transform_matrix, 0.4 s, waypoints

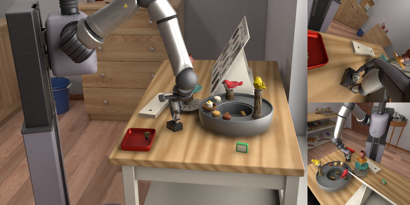R 378 -201 45, 0 0 -100, -8 100 0, 20, tips 12 17 105, 12 62 105, 5 36 62, -8 34 55. Base. Camera 111 -1516 672, 13 91 -39, 99 -16 -5
matrix: -0.997 -0.081 -0.003 0.378 -0.081 0.997 0.004 -0.201 0.003 0.004 -1.000 0.045; gripper: 0.020; thumb: 0.012 0.017 0.105; index: 0.012 0.062 0.105; middle: 0.005 0.036 0.062; ring: -0.008 0.034 0.055
base: 0.000 0.000 0.000

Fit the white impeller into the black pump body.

matrix: -0.969 -0.128 -0.212 0.383 -0.133 0.991 0.010 -0.195 0.209 0.038 -0.977 0.049
